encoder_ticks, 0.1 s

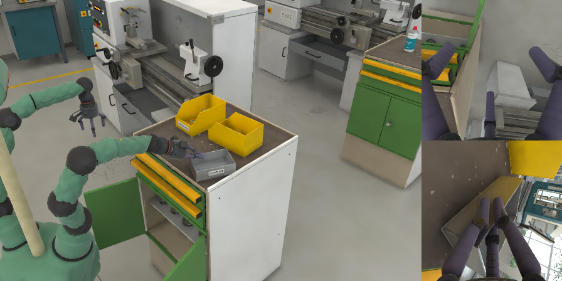R joints 28 -27 31 102 -96 36 155, 408 -610 720, 42 -78 -47, 63 -12 77, 8. L joints -37 32 1 69 -16 91 39, 492 -55 740, 0 0 -100, 0 100 0, 102. Torso joints 14. Camera -917 -928 1707, 82 17 -55, 19 -98 -1
2371,1741,2406,3206,961,2455,3807,8,1625,2407,2058,2829,1867,3087,2487,102,14

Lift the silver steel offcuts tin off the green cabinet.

2365,1744,2395,3204,979,2466,3790,0,1625,2407,2058,2830,1867,3087,2487,102,14
